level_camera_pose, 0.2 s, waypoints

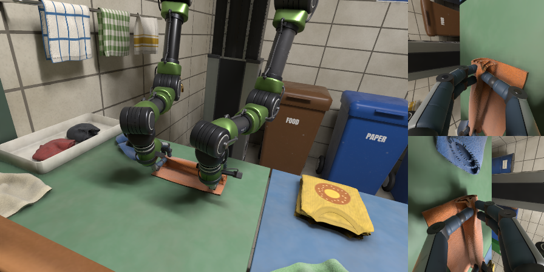R -103 421 702, 30 56 77, 21 -83 52, 3, tips 0 -13 144, 12 6 148, -12 7 148. L 86 423 629, 30 56 77, -21 83 -52, 5, tips 0 18 145, 12 -5 147, -12 -5 146. Base. Camera 1273, 4 43 90, 100 -8 0
R474605426530556577521417552003t500500500i500500500m500500500 L522606407530556577479583448005t500500500i500500500m500500500 B500500500

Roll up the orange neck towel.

R473607421528563573523422558000t500509497i500490496m500489495 L520607403528563573477578442000t500489496i500511496m500508496
